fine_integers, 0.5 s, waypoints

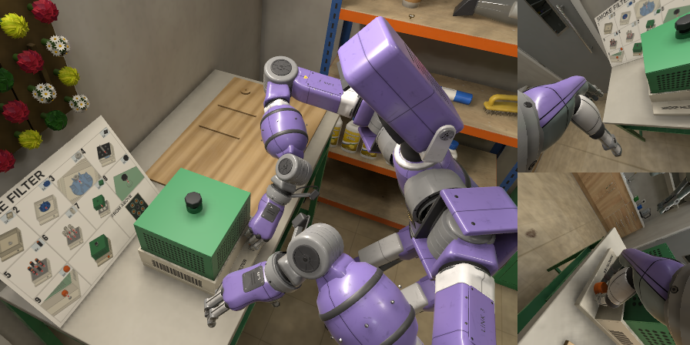R 453 5 39, 34 -15 -93, 43 90 2, 12, tips 14 28 124, 15 65 126, 7 45 63, -10 43 56. L 504 253 202, 0 0 -100, -100 0 0, 96, tips 15 12 123, 21 -106 124, 4 -106 125, -13 -107 122. Base. Camera 536 566 882, -11 -69 -72, -99 11 4
45288,497,3866,6083,26953,-959,1174,1398,2838,12424,1486,6509,12579,683,4514,6320,-979,4256,5584,50368,25320,20214,22216,-22206,7,9600,1508,1203,12308,2107,-10567,12423,401,-10620,12530,-1251,-10690,12154,0,0,0

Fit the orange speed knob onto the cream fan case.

45272,498,3741,6079,26976,-978,1845,1383,2200,12420,1470,7178,12598,682,4466,6516,-978,4208,5780,50421,25342,20250,22222,-22199,18,9600,1508,1203,12308,2107,-10567,12423,401,-10620,12530,-1251,-10690,12154,-70,-27,-5
